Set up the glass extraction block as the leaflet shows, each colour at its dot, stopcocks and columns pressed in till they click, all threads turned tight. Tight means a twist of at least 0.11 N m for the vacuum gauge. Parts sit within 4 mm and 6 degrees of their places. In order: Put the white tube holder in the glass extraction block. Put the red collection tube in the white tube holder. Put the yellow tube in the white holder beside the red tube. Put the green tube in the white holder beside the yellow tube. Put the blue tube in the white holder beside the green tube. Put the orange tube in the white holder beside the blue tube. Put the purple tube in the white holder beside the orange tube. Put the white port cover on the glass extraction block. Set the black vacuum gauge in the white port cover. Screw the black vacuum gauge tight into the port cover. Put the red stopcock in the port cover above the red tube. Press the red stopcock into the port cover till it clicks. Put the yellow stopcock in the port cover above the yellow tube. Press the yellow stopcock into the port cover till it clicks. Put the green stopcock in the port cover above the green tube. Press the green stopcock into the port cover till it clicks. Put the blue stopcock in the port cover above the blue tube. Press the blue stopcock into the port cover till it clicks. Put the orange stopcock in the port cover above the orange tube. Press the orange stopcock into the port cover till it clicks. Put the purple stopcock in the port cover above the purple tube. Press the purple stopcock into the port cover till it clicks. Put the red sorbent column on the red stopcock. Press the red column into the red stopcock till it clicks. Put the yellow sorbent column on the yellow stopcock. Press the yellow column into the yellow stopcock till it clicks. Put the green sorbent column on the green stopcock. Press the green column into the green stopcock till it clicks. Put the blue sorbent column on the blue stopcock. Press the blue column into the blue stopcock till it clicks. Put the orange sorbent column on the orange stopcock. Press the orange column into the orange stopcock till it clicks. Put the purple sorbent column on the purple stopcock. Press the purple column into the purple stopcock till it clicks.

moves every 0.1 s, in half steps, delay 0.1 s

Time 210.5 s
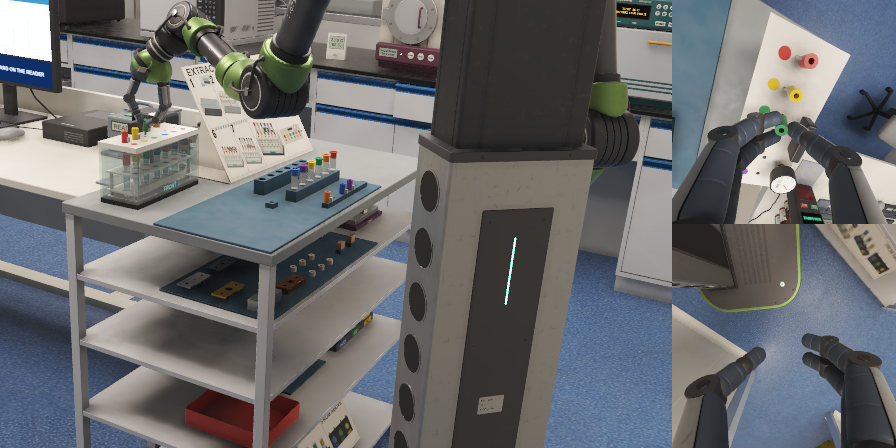C519 R603674636500600500468500595039t500471645i512528647m488528647e618565587 L401593689488599501402488512005t500512645i512489646m488490647e476560619

L500508498
hold
hold
hold
Li500501500
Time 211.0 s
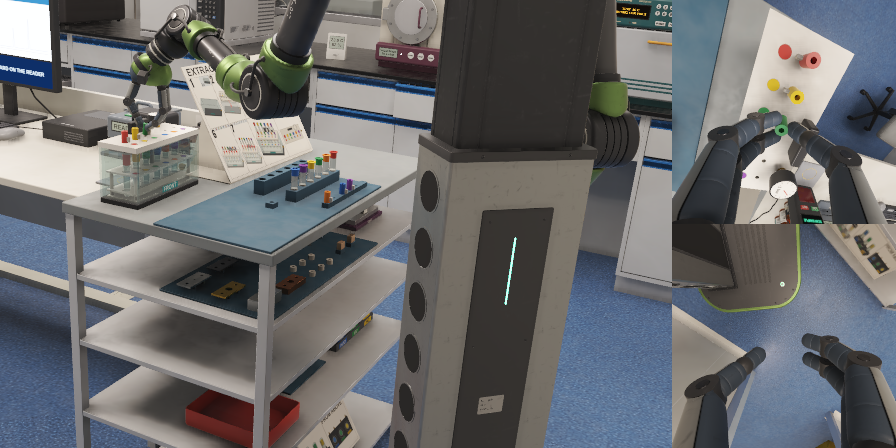C519 R603674636500600500468500595039t500471645i512528647m488528647e618565587 L401595689488599501402488512005t500512645i512489646m488490647e476560619

Lt500499500m500501500
Lt500501500i500499500m500499500
Lt500502500i500498500m500498500
Lt500504500i500496500m500496500
hold
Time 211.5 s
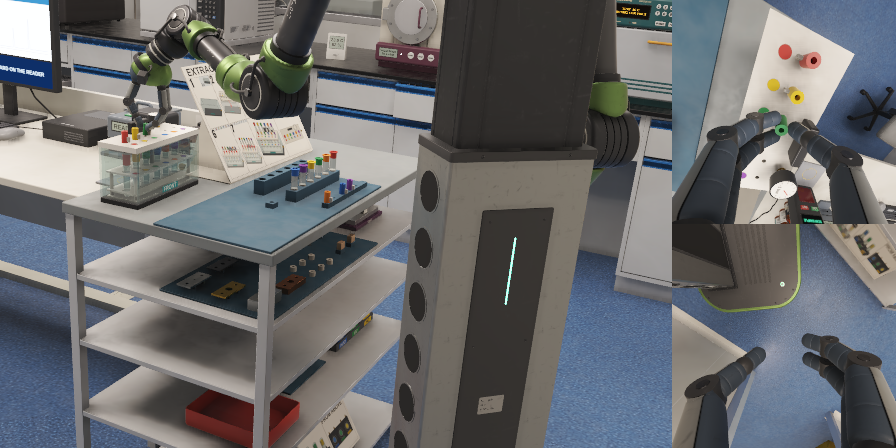C519 R603674636500600500468500595039t500471645i512528647m488528647e618565587 L401595689488599501402488512008t500513646i512488647m488489647e477560619

Li500498500m500497500
hold
L502496499
L502484499500500498500
L505472497499500496500
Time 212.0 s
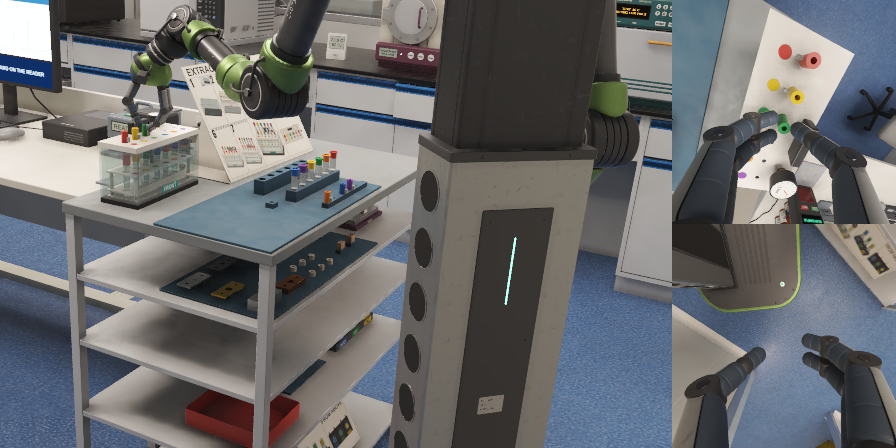C519 R603674636500600500468500595039t500471645i512528647m488528647e618565587 L401595689488599501402488512013t500516646i512485647m488486647e477560619

L516472496498500485500
L524480494498500477500
L522490495497500479500
L514496495499500487500
L505498497
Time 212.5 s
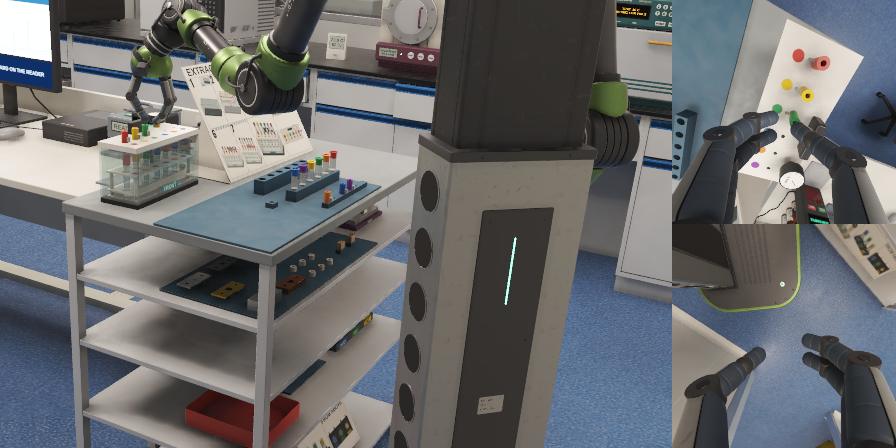C519 R603674636500600500468500595039t500471645i512528647m488528647e618565587 L405591689499600500401499512013t500516646i512485647m488485647e474558621

hold
hold
L500506498
L500514498
L500518498
L502516499
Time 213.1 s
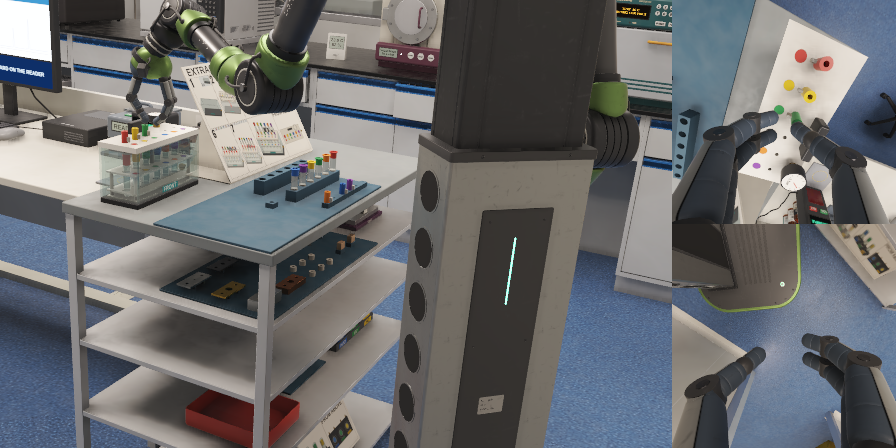C519 R603674636500600500468500595039t500471645i512528647m488528647e618565587 L405592688500600500401500512013t500516646i512485647m488485647e474558621

L502520499
L504524499
hold
Lt500504502
hold
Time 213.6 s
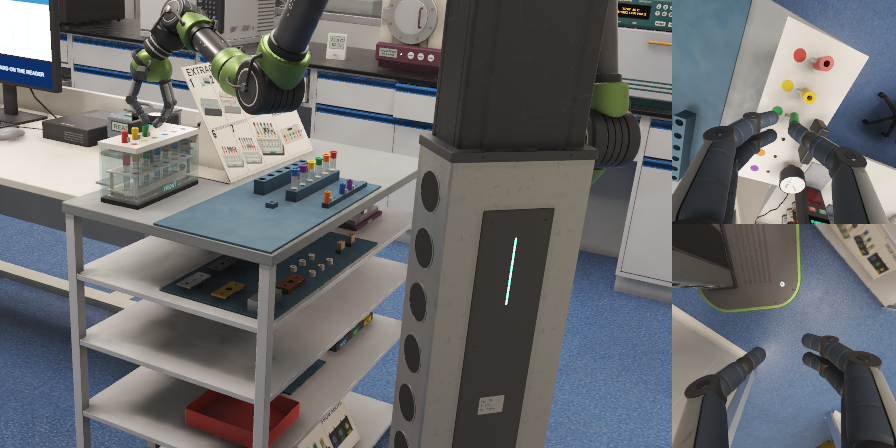C519 R603674636500600500468500595039t500471645i512528647m488528647e618565587 L404593688499600501401499512011t500513644i512485647m488485647e474558620

Lt500505503
hold
L504518499t500508503i500498500m500498500
L504504499t500508503
L509490498t500509503
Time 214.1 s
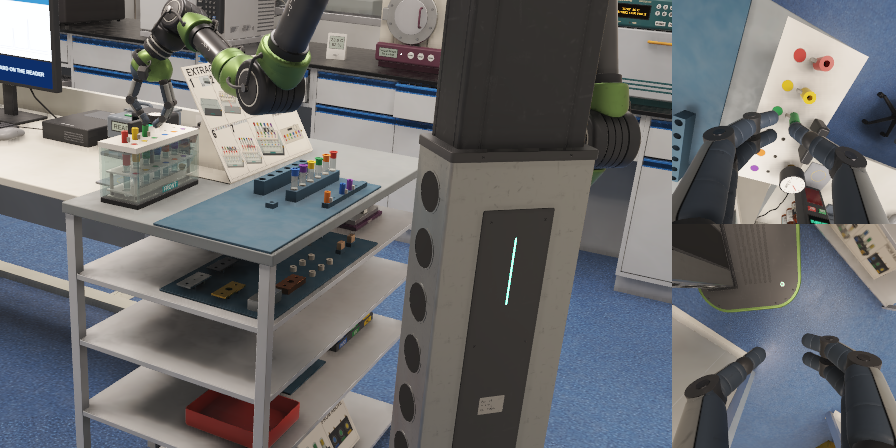C519 R603674636500600500468500595039t500471645i512528647m488528647e618565587 L405593688498600501401498512012t500514644i512485647m488485647e474559620

L526480503
L550476505t500506502
L587482508t500499500
L615492509500502500500t500496499
L631504513t500495498
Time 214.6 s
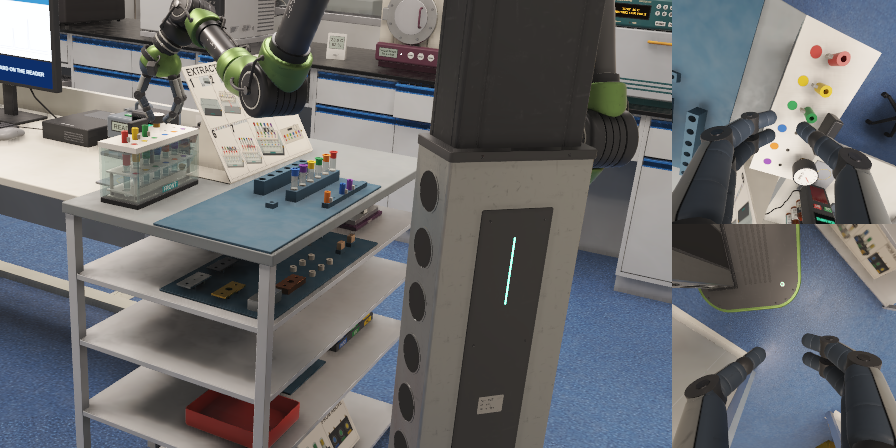C519 R603674636500600500468500595039t500471645i512528647m488528647e618566587 L412590690500600500401500512022t500522647i512484647m488484647e477560620

L635512514
L634518516
L634522516500502498500
L632524515
L633528513
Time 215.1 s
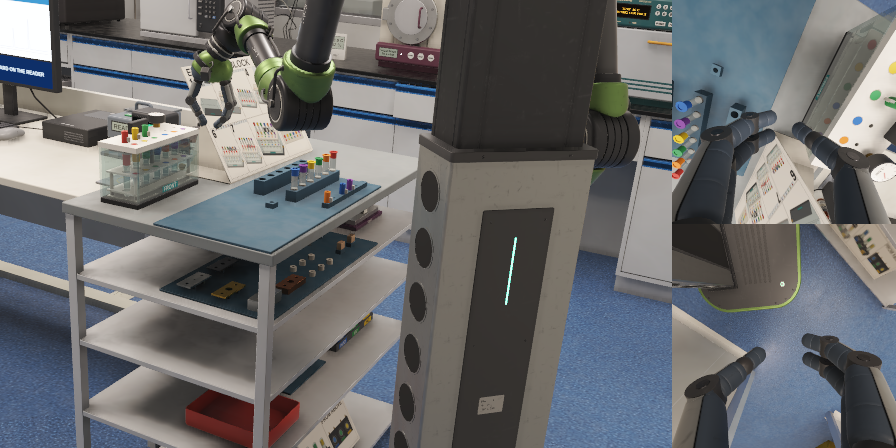C519 R603674636500600500468500595039t500471645i512528647m488528647e618565587 L440592693499600500401499513017t500518645i512484647m488484647e490565615

L633528513
L633532513498502500500
L632532515
L630536515
L630538515500502498500
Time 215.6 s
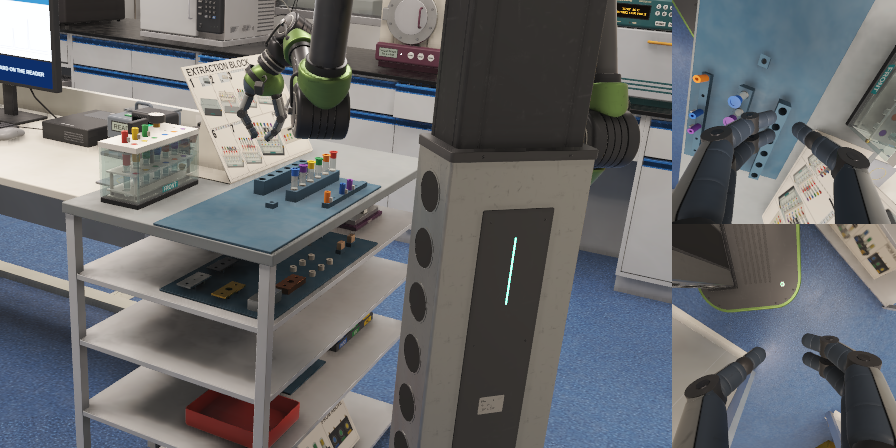C519 R603674636500600500468500595039t500471645i512528647m488528647e618565587 L465598696499600500401499514017t500518645i512484647m488484647e499567612

L629540512
L627542512
L625546511
L620552514500502498500
L611556512
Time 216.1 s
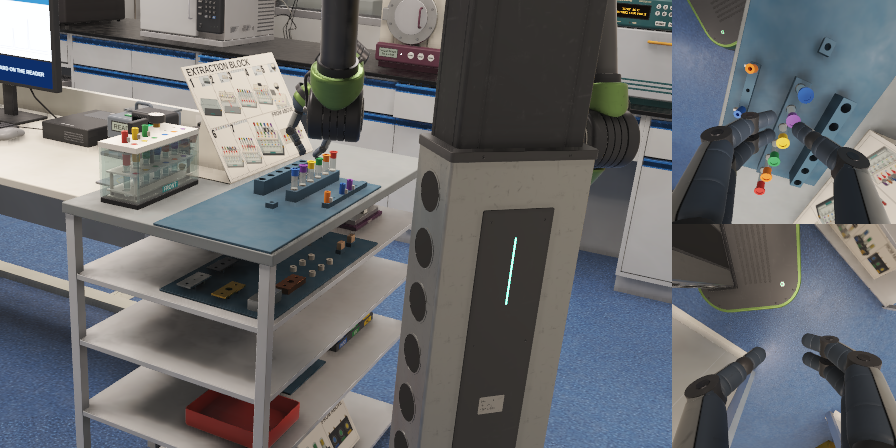C519 R603674636500600500468500595039t500471645i512528647m488528647e618565587 L495608699500600500401500515017t500518645i512484647m488484647e506567612

L582556509
L553550503
L525532500
hold
hold
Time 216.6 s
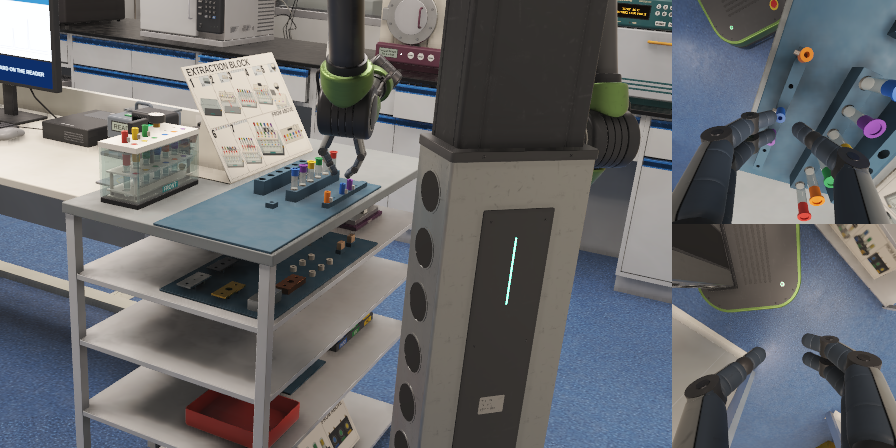C519 R603674636500600500468500595039t500471645i512528647m488528647e618565587 L512619702500600500401500516017t500518645i512484647m488484647e511566614

hold
L500500498
L500500498
hold
hold
hold
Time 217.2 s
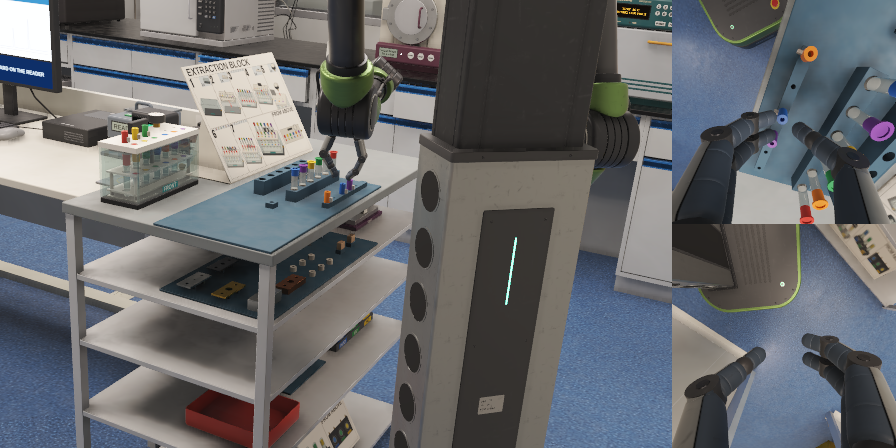C519 R603674636500600500468500595039t500471645i512528647m488528647e618565587 L512619702500600500401500516017t500518645i512484647m488484647e511566614

hold
hold
L497500497
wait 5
L500498498
hold
hold
L500510498
L500524498
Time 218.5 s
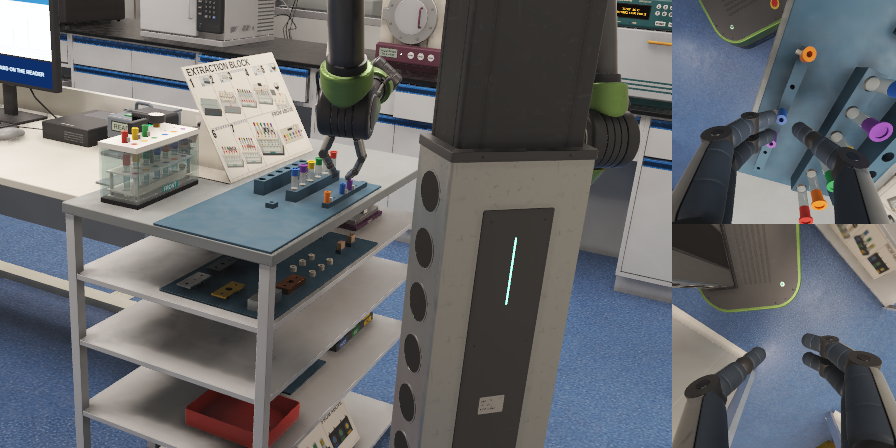C519 R603674636500600500468500595039t500471645i512528647m488528647e618565587 L512620702500600500401500516017t500518645i512484647m488484647e510566614

L501532496
L501532496
L501522496
hold
hold
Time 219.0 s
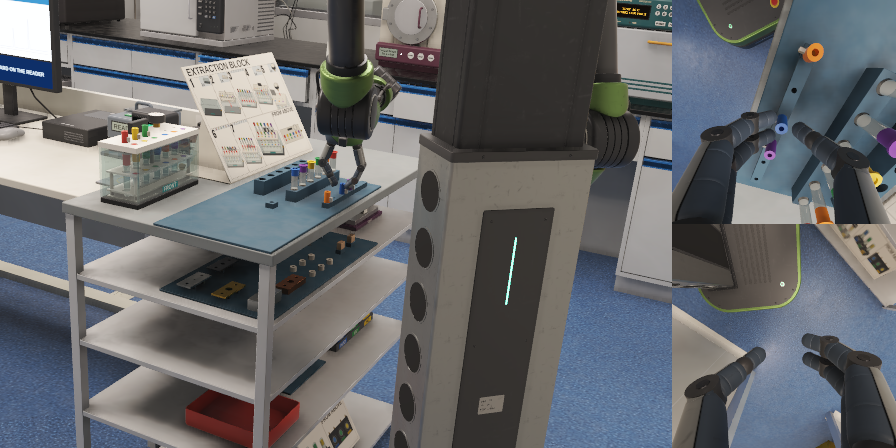C519 R603674636500600500468500595039t500471645i512528647m488528647e618565587 L512625701500600500401500516017t500518645i512484647m488484647e511566614

hold
Lt500496500i500504500m500505500
Lt500495500i500505500m500506500
Lt500495500i500505500m500506500
Lt500495500i500505500m500506499
Lt500495500i500505500m500506499
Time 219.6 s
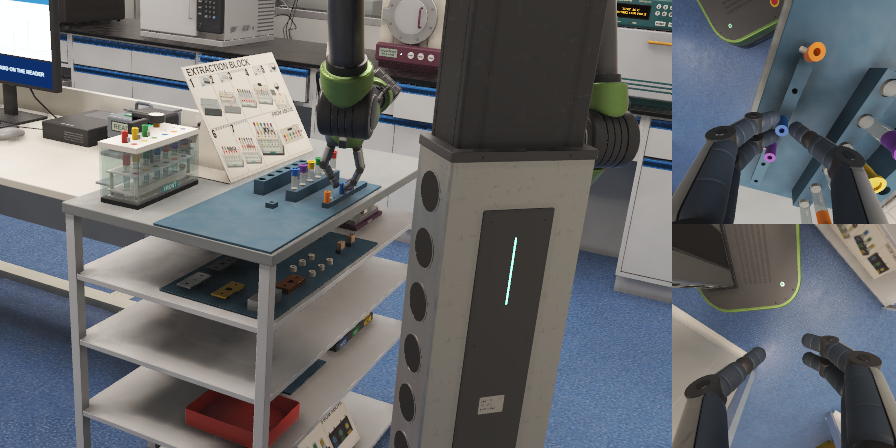C519 R603674636500600500468500595039t500471645i512528647m488528647e618565587 L512626701500600500401500516008t500513645i512488647m488488647e511566614

Lt500499500i500505500m500501500
Lt500498499i500501499m500502499
Li500501499
L499496498
L498478500
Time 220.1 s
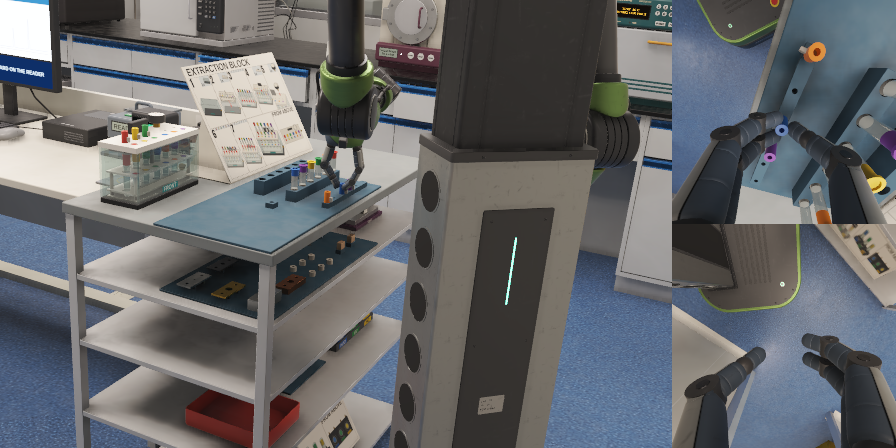C519 R603674636500600500468500595039t500471645i512528647m488528647e618565587 L512626701500600500401500516004t500512646i512490647m488490647e511566614

L494454499
L478428497
L456412493500500502500
L426412490
L404420488501498504500
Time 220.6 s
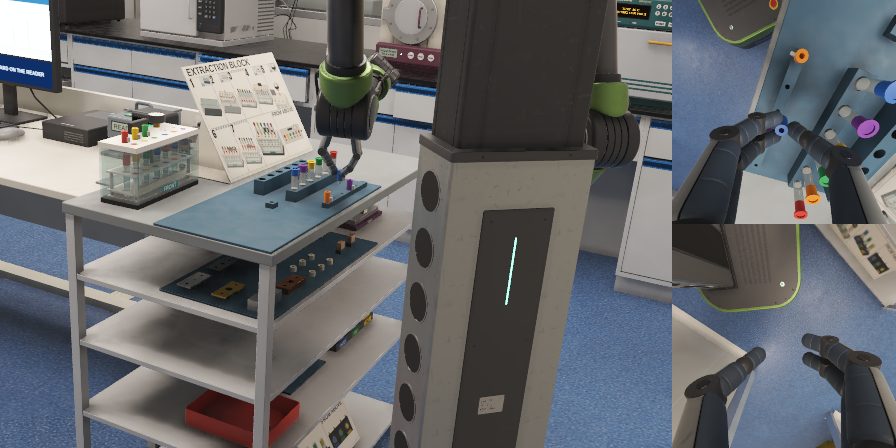C519 R603674636500600500468500595039t500471645i512528647m488528647e618565587 L509616701500600500401500516004t500512646i512490647m488490647e510566614

L386432485501498504500
L380442484500498506500
L376450485
L374456484500498506500
L372460486
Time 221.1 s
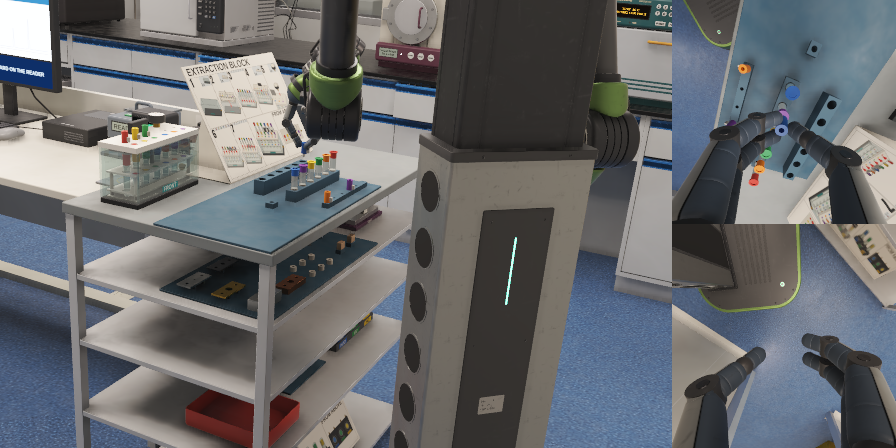C519 R603674636500600500468500595039t500471645i512528647m488528647e618565587 L486601699498600500401498515004t500512646i512490647m488490647e504567612

L369464487500498506500
L369468489
L369472489500500506500
L369474489500498506500
L368476491
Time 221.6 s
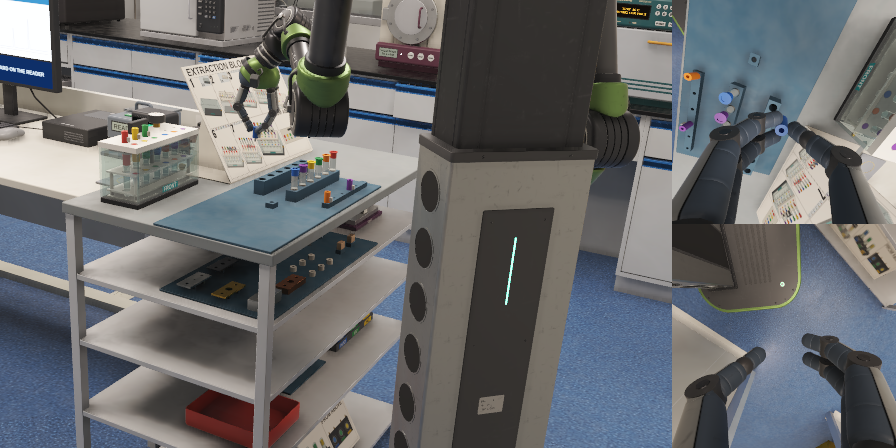C519 R603674636500600500468500595039t500471645i512528647m488528647e618565587 L458594697495600500401495514004t500512646i512490647m488490647e497566614

L368478493502498507500
L368482493
L367486495502498507500
L368488499
L373494505500498506500
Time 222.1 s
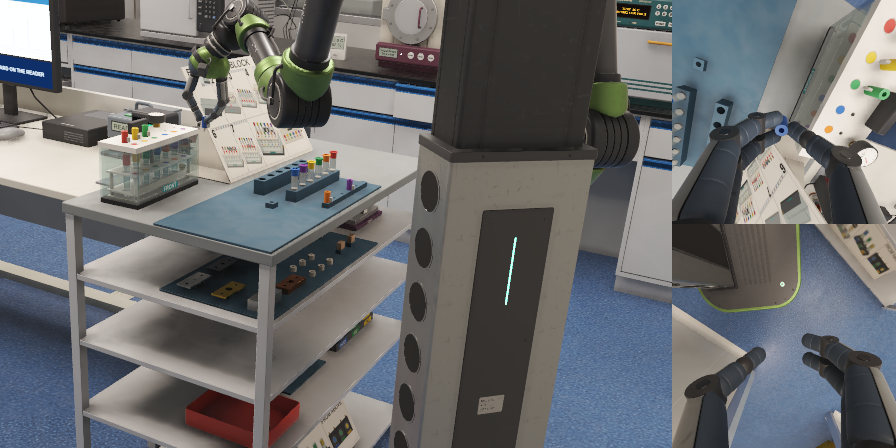C519 R603674636500600500468500595039t500471645i512528647m488528647e618565587 L430590695491600501401491513004t500512646i512490647m488490647e487563618

L382500509
L408510512
L437518511501500504500
L469514507
L489508501501500502500
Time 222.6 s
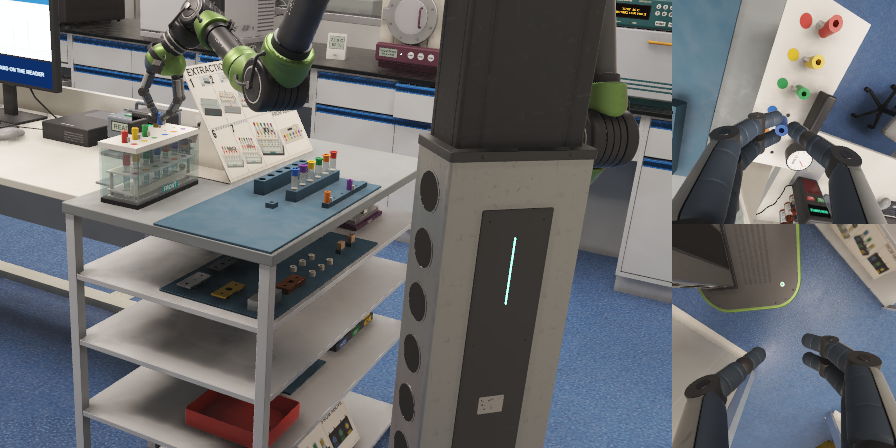C519 R603674636500600500468500595039t500471645i512528647m488528647e618565587 L407591697489599501401489512004t500512646i512490647m488490647e476557624

hold
hold
hold
hold
L504498499
hold
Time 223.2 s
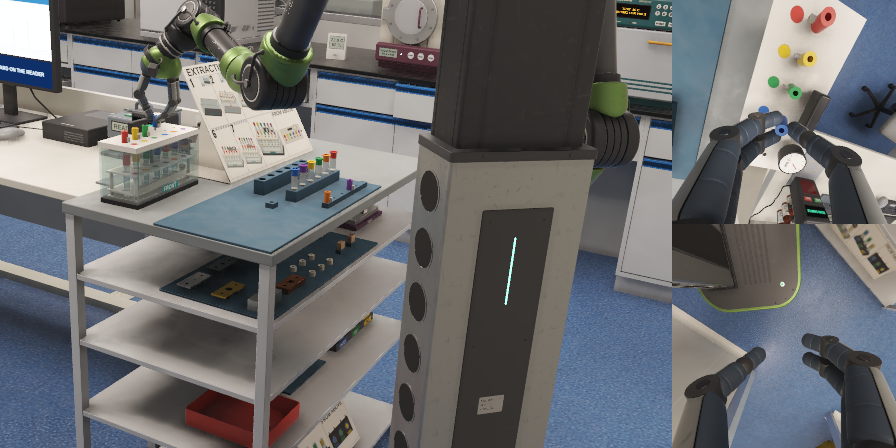C519 R603674636500600500468500595039t500471645i512528647m488528647e618565587 L405592698488599501401488512004t500512646i512490647m488490647e476557625

L504498499
hold
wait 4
L502502499
L502506499
L502510499
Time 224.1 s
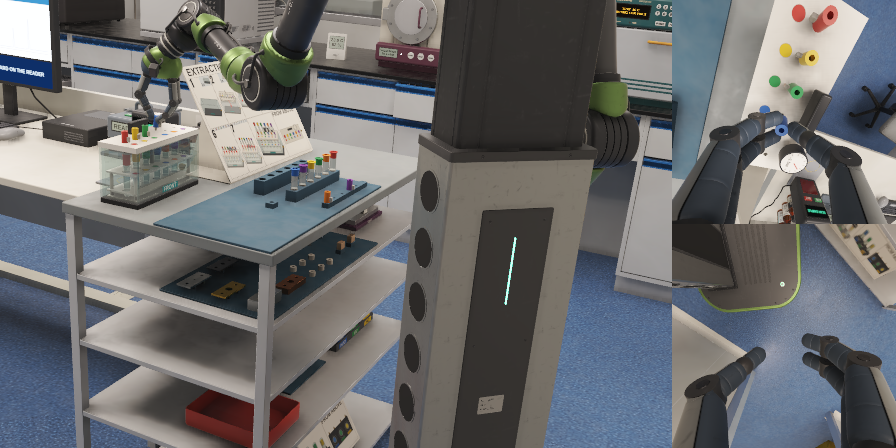C519 R603674636500600500468500595039t500471645i512528647m488528647e618565587 L405592698488599501401488512004t500512646i512490647m488490647e476557625

L500508498
L500508498
L500508498
hold
hold
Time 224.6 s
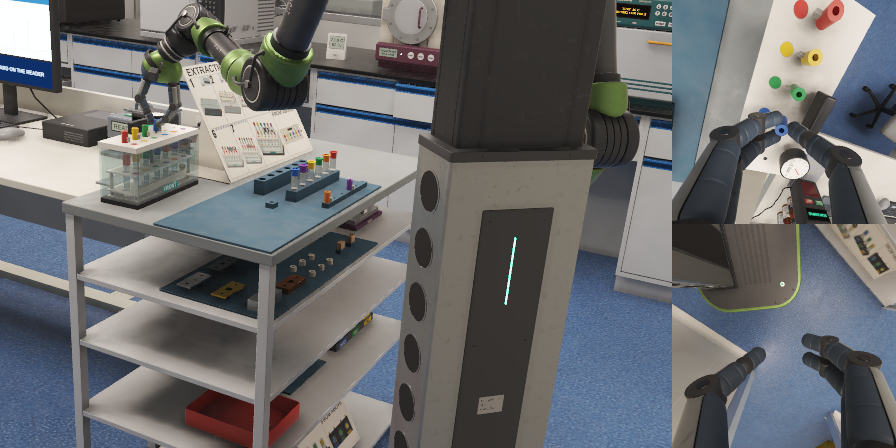C519 R603674636500600500468500595039t500471645i512528647m488528647e618565587 L405595698488599501401488512004t500512646i512490647m488490647e476557624

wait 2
Lt500499500i500501500m500501500
Lt500501500i500499500m500499500
Lt500502500i500498500m500498500
Lt500504500i500496500m500496500
Li500496500
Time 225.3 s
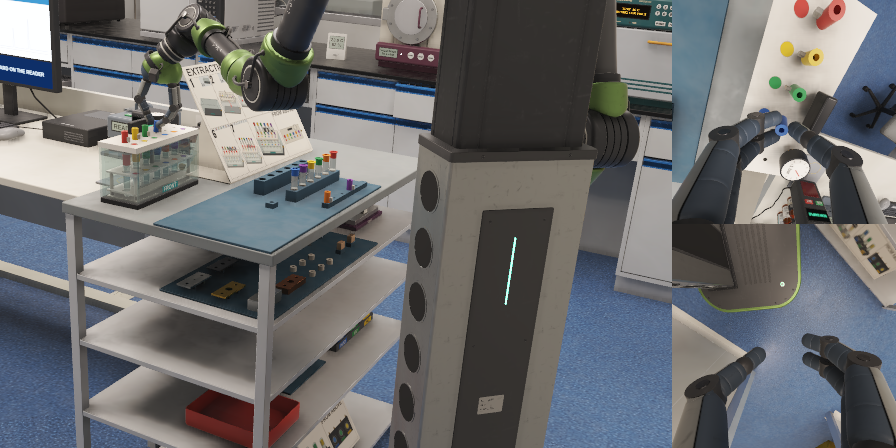C519 R603674636500600500468500595039t500471645i512528647m488528647e618565587 L405595698488599501401488512007t500513646i512489647m488489647e476557624

Lm500497500
hold
L500496498
L502484499500500498500
L505472497499500496500
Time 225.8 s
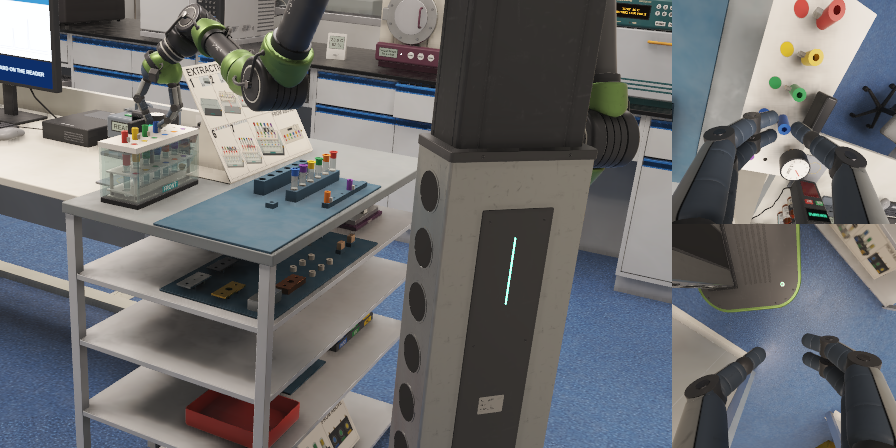C519 R603674636500600500468500595039t500471645i512528647m488528647e618565587 L405595698488599501401488512014t500516646i512485647m488486647e476557624

L515472498500500485500
L524480496498500477500
L521490497497500479500
hold
hold
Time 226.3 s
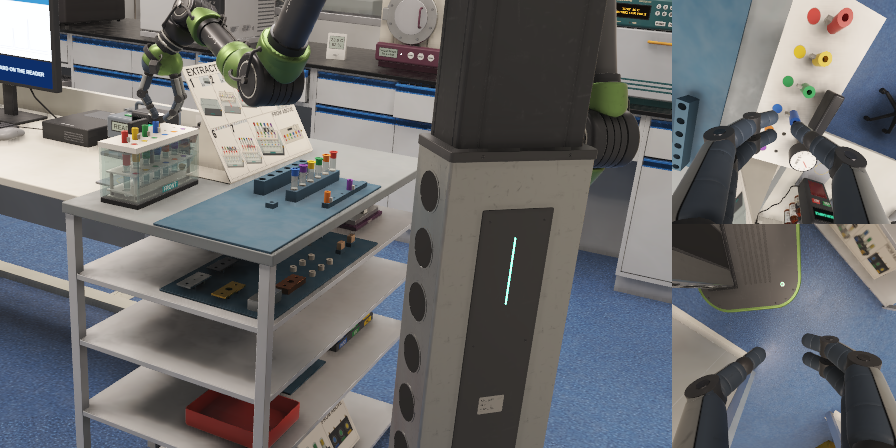C519 R603674636500600500468500595039t500471645i512528647m488528647e618565587 L409591698499600500401499512014t500516646i512485647m488485647e474556626

hold
L502506499
L502514499
L503518497
L500516498
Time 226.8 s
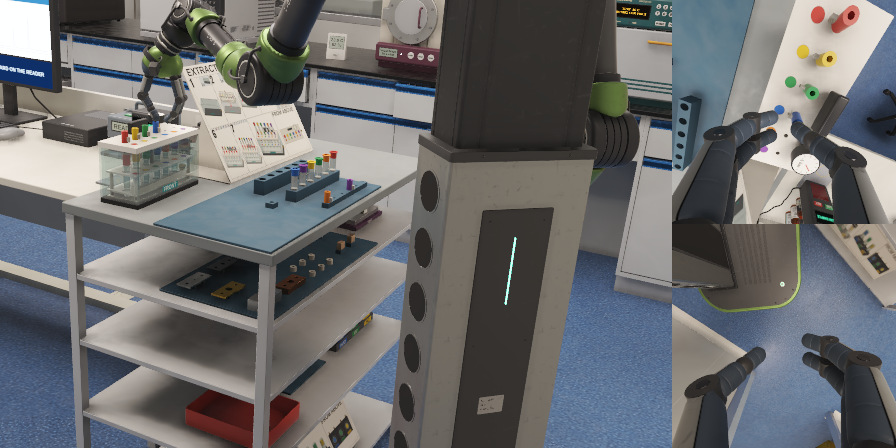C519 R603674636500600500468500595039t500471645i512528647m488528647e618565587 L409592698500600500401500512013t500516646i512485647m488485647e474556626

L501520496
L502524499
hold
L503520497
Lt500504502
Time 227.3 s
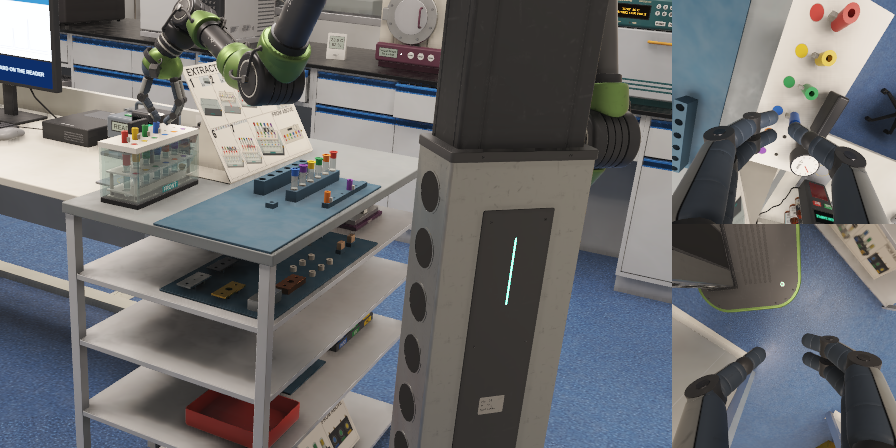C519 R603674636500600500468500595039t500471645i512528647m488528647e618565587 L408593698499600501401499512011t500513644i512485647m488485647e474556626

Lt500505502
Lt500505503
Lt500506503
hold
Lt500506503
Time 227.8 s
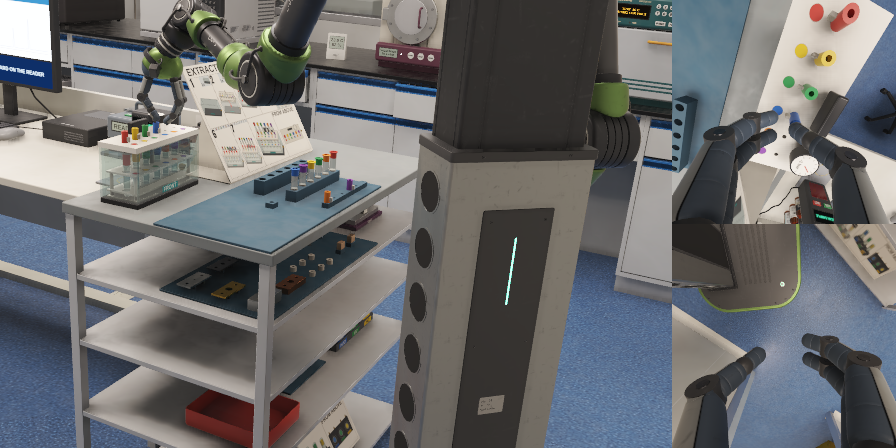C519 R603674636500600500468500595039t500471645i512528647m488528647e618565587 L408593698499600501401498512011t500514644i512485647m488485647e474556626

L505518497t500508503i500498500m500498500
L505504497t500509503
L511490497t500509503
L531480493t500508503
L556478490
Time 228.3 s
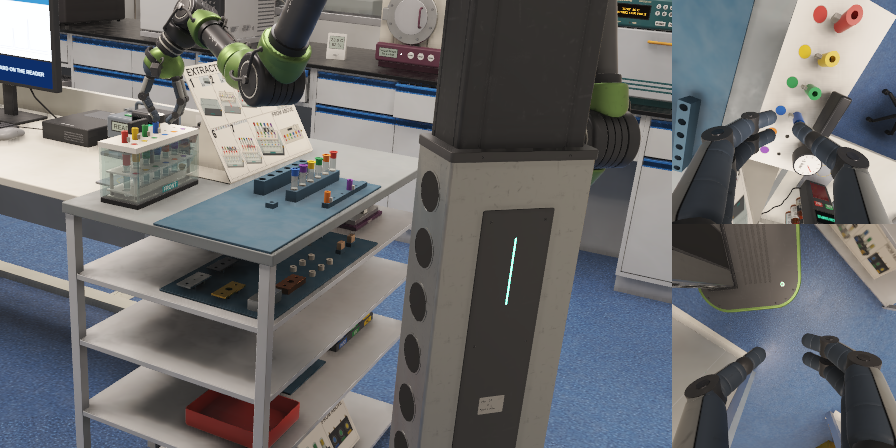C519 R603674636500600500468500595039t500471645i512528647m488528647e618566587 L410592698500600500401500512020t500520647i512483647m488484647e474556626

L591486484t500498499
L615498478500502500500t500495498
L630510477
L632520478t500497499
L629528479
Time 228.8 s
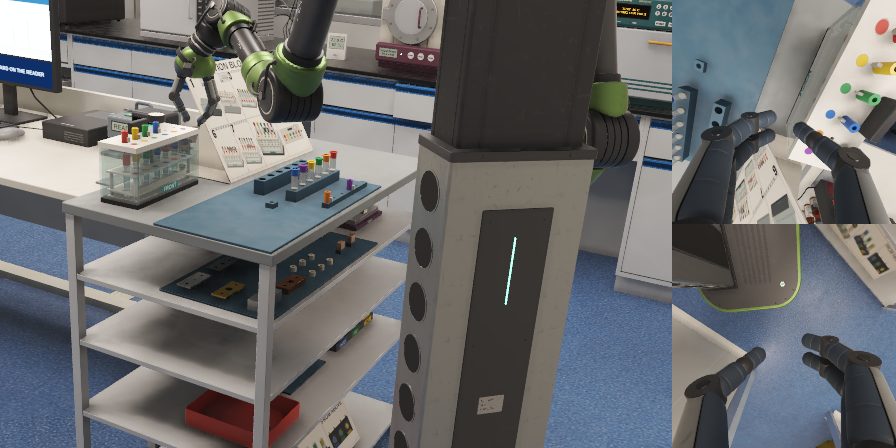C519 R603674636500600500468500595039t500471645i512528647m488528647e618565587 L427591695500600500401500513019t500519646i512483647m488484647e484562620

L629532481500502498500
L627534479
L627534479
L628536477498502500500
L627538479
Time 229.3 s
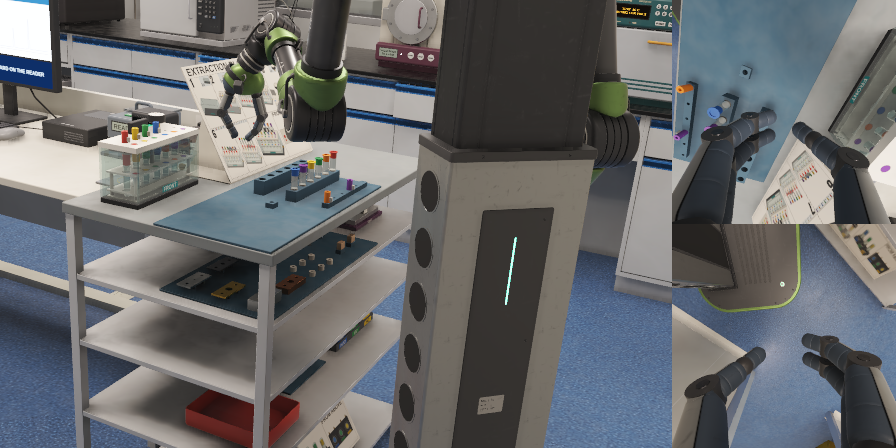C519 R603674636500600500468500595039t500471645i512528647m488528647e618565587 L457598690500600501401500514017t500518646i512483647m488484647e496567609

L627540481
L625542480500502498500
L623546480
L621550479500502498500
L616554480
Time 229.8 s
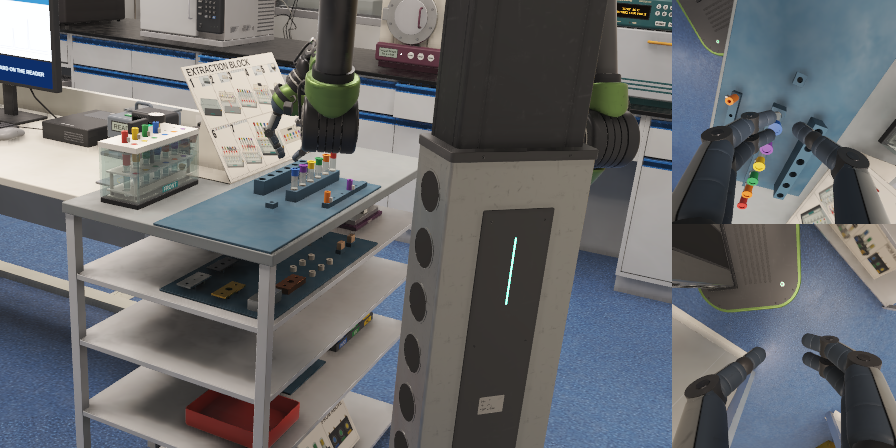C519 R603674636500600500468500595039t500471645i512528647m488528647e618565587 L484607687499600500401499515017t500518646i512483647m488484647e503570600

L606556482
L582554486500502498500
L556546490
L529530493
hold
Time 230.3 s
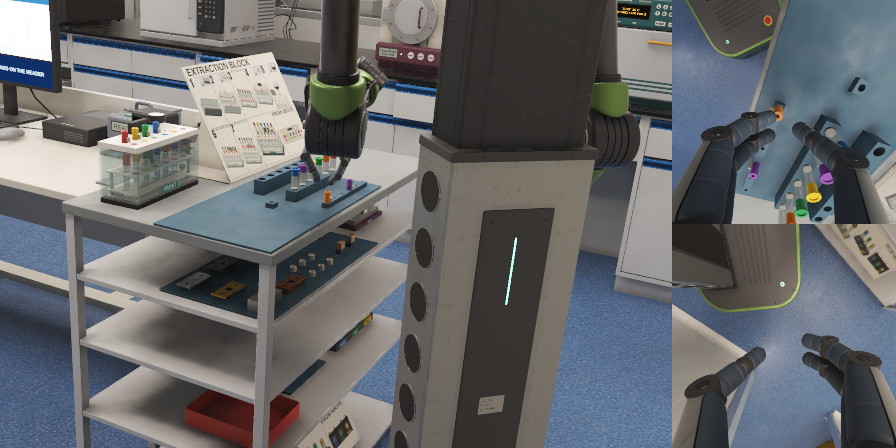C519 R603674636500600500468500595039t500471645i512528647m488528647e618565587 L503618684500600500401500516017t500518646i512483647m488484647e506570596

hold
L500500498
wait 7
L499500498
hold
hold
hold
hold
hold
L499510498
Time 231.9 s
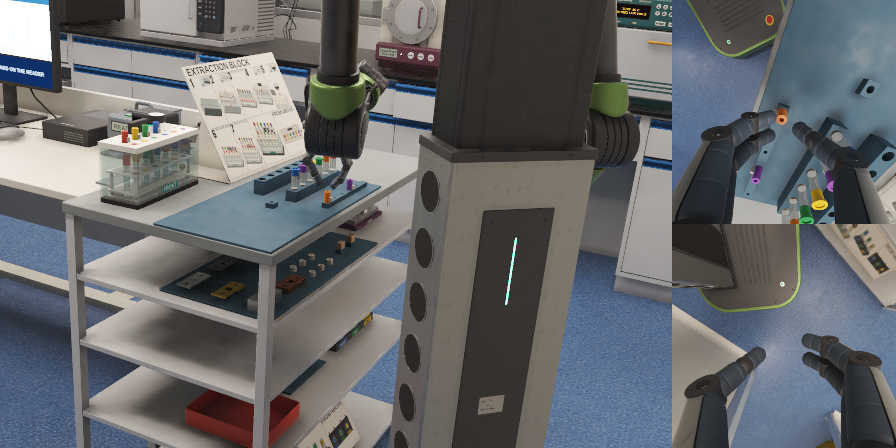C519 R603674636500600500468500595039t500471645i512528647m488528647e618565587 L504620683500600500401500516017t500518646i512483647m488484647e506570596

L499524498
L499534498
L500534498
L500522498
hold
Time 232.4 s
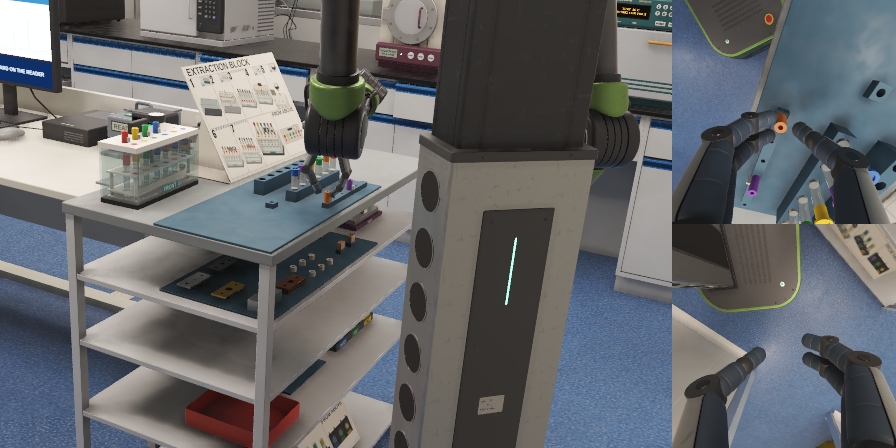C519 R603674636500600500468500595039t500471645i512528647m488528647e618565587 L503625683500600500401500516017t500518646i512483647m488484647e506570596

hold
hold
Lt500495500i500505500m500505500
Lt500494500i500506500m500506500
Lt500494500i500506500m500506500
Lt500494500i500506500m500507500
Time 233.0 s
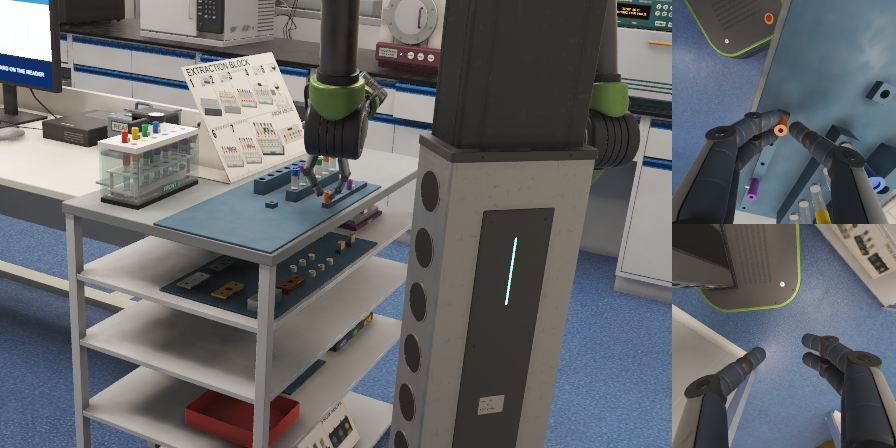C519 R603674636500600500468500595039t500471645i512528647m488528647e618565587 L503626683500600500401500516009t500513646i512487647m488488647e506571595

Lt500494500i500506500m500506500
Lt500498499i500502499m500502499
L500496498t500498498i500502498m500502498
L499478498
L496454499i500502499
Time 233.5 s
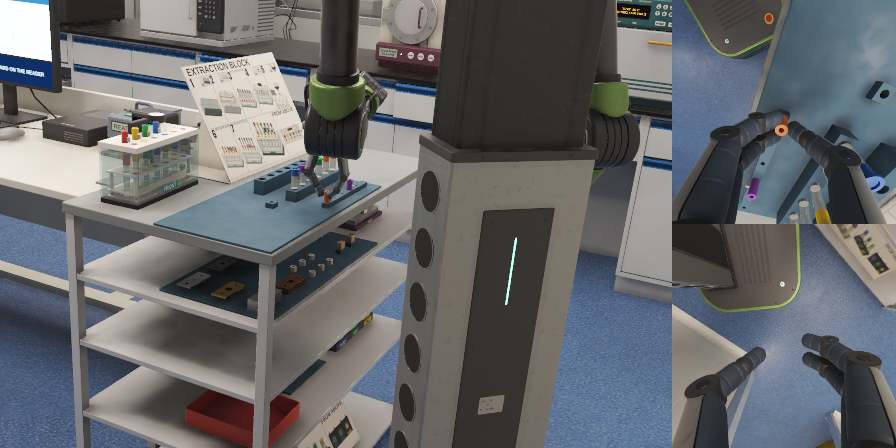C519 R603674636500600500468500595039t500471645i512528647m488528647e618565587 L503626683500600500401500516004t500511646i512490647m488490647e506571595

L476426504500498500500
L454410509500494500500
L426408516500490500500
L404416521500488500500
L388428527500488502500
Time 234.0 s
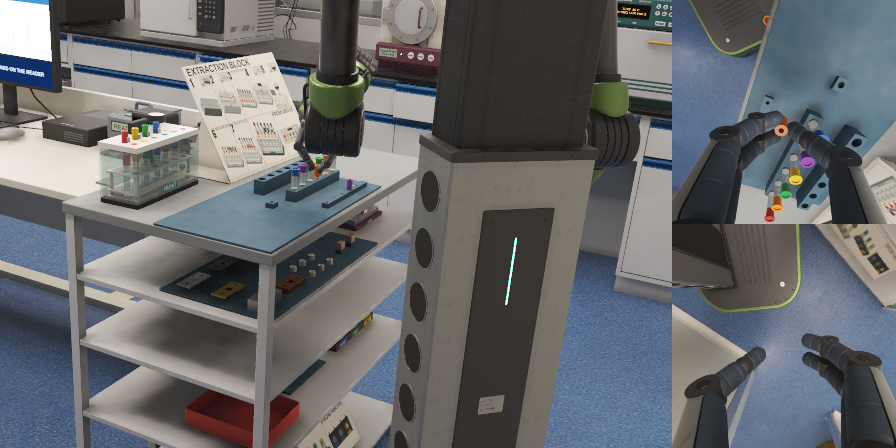C519 R603674636500600500468500595039t500471645i512528647m488528647e618565587 L495610685500600501401500513004t500511645i512490647m488490647e505570598

L380440527498486501500
L375450528500486502500
L373458528500484500500
L371462527500484502500
L371466529500484502500
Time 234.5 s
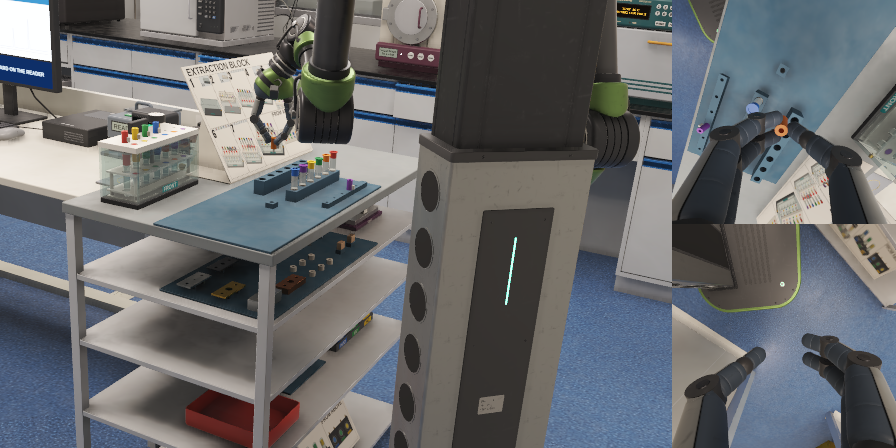C519 R603674636500600500468500595039t500471645i512528647m488528647e618565587 L469598692501600500400501503004t500511645i512490647m488490647e500568608

L371470529500486502500
L369472529502486500500
L369474529502484500500
L369476529501484502500
L368478531501484502500
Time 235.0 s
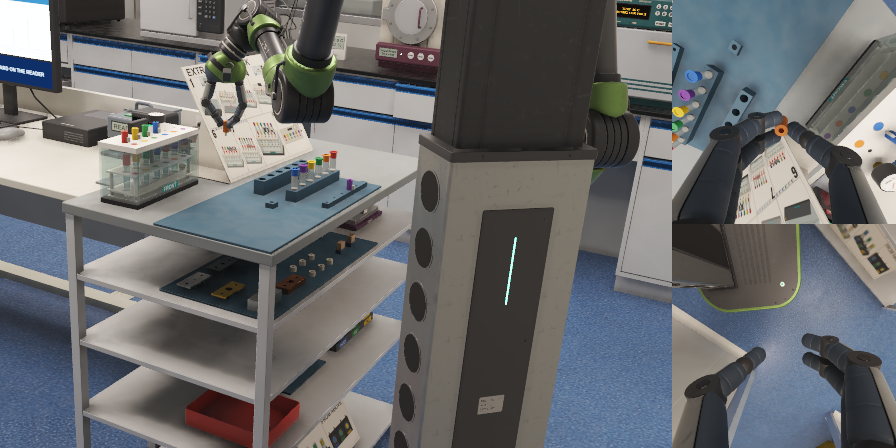C519 R603674636500600500468500595039t500471645i512528647m488528647e618565587 L441592698501600500400501491004t500511645i512490647m488490647e490562621

L369480529500486502500
L371486529500486502500
L380494525501486502500
L406506520502488500500
L435516512502492500500
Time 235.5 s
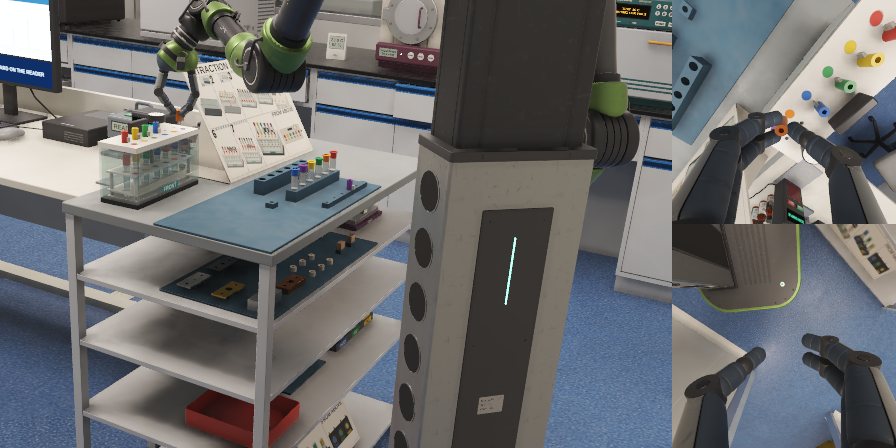C519 R603674636500600500468500595039t500471645i512528647m488528647e618565587 L414590705500600499402500481004t500511645i512490647m488490647e475551634

L467514506
L487508503501498502500
hold
hold
hold
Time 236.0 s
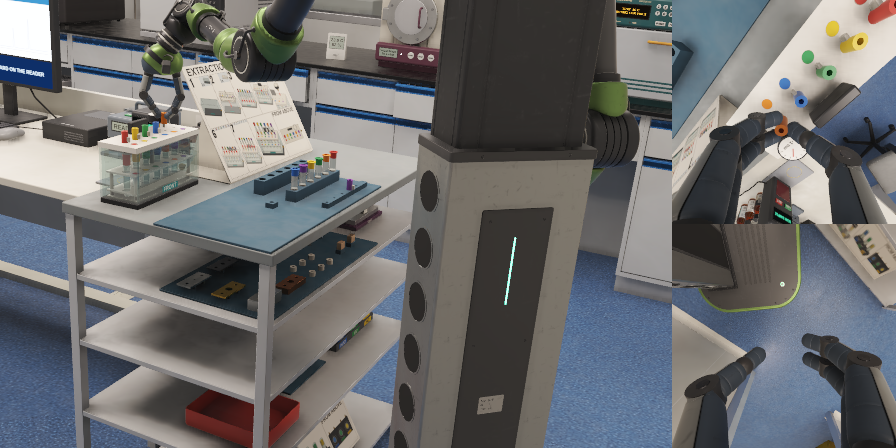C519 R603674636500600500468500595039t500471645i512528647m488528647e618565587 L407592706500600500403500478004t500511645i512490647m488490647e470547637

hold
hold
hold
L504496499
hold
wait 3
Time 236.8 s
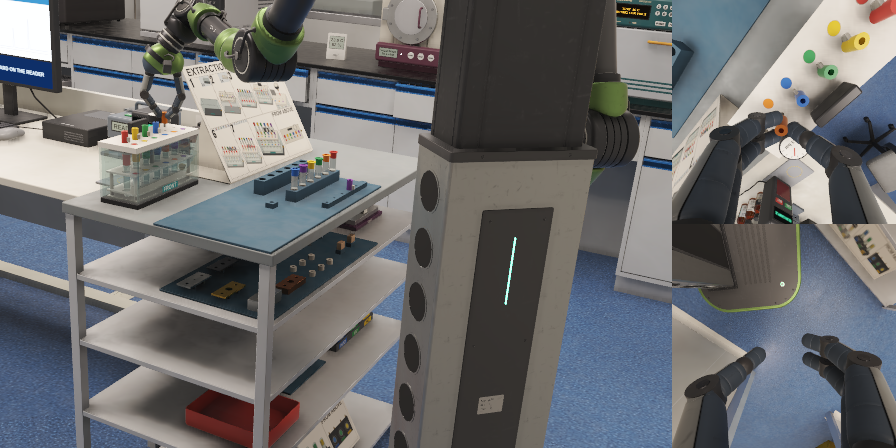C519 R603674636500600500468500595039t500471645i512528647m488528647e618565587 L408592706500600500403500478004t500511645i512490647m488490647e470547637

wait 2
L503504497
L503508495
L505512495
L503510497
L502510499
L500510498
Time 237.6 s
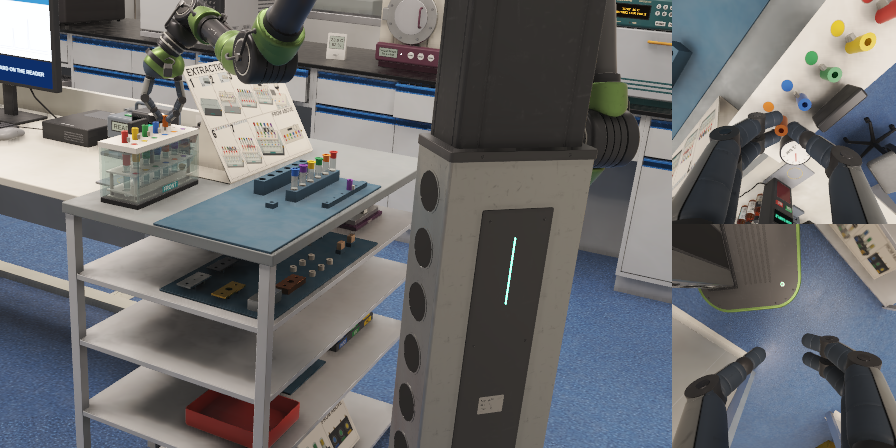C519 R603674636500600500468500595039t500471645i512528647m488528647e618565587 L408594706500600500403500478004t500511645i512490647m488490647e471547637

hold
hold
hold
hold
L502498499t500499500i500501500m500501500
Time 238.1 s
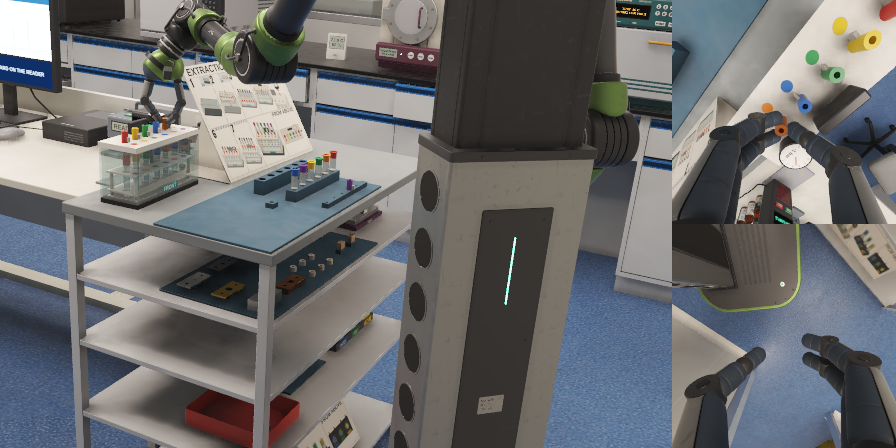C519 R603674636500600500468500595039t500471645i512528647m488528647e618565587 L408595706500600500403500478004t500511645i512490647m488490647e471547637

Lt500499500i500501500m500500501
Lt500502500i500498500m500498500
Lt500503500i500497500m500497500
Lt500504500i500496500m500496500
Lm500497500
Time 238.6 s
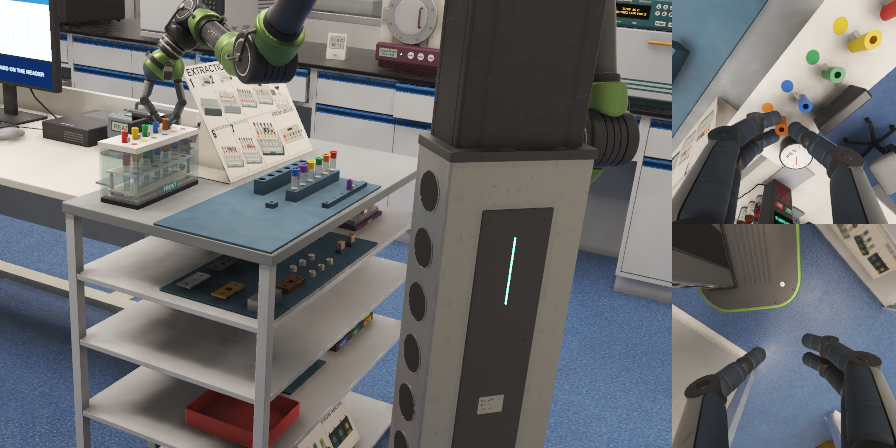C519 R603674636500600500468500595039t500471645i512528647m488528647e618565587 L408595706500600500403500478008t500513646i512488647m488489647e471547637

Lt500501500
hold
L500492498
L500482498
L504474499i500500499m500500499
L512474501
